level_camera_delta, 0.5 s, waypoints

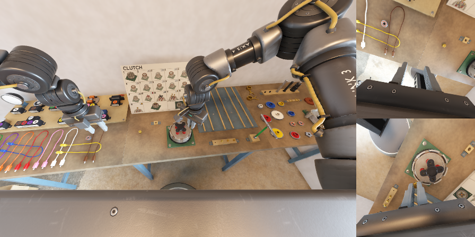R 65 493 313, 0 100 0, -78 0 62, 9. L -345 445 262, 0 100 0, 98 0 22, 43. Base. Head 0 54. Camera 639, 0 81 58, 100 0 0

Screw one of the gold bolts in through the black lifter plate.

R469513506500454500491 L500500500 B500500500
